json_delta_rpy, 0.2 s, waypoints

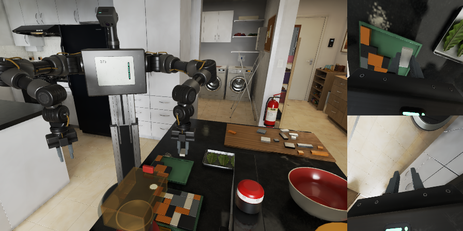R 520 -213 1013, 0 0 -100, -45 90 0, 30. L 543 315 993, -1 0 -100, 37 93 0, 25. Base. Camera 1329 118 1496, -92 18 -36, 19 98 0

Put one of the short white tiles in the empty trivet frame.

{"right": {"position": {"x": 0.1, "y": -0.4, "z": -0.2}}, "left": {"position": {"x": 46.5, "y": -33.3, "z": -4.7}, "rotation": {"roll": -0.1, "pitch": -0.3, "yaw": -3.5}, "grip": 0.19}}
